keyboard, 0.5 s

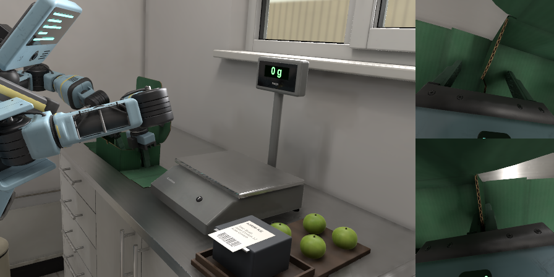R -198 446 1322, 17 98 14, 68 -1 -73, 5. L -342 446 1503, 30 92 25, 63 0 -78, 95. Base. Camera 464, 1 25 97, 100 -5 0

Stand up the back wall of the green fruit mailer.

R> z13 L> d1 r5 s1 e3 x76
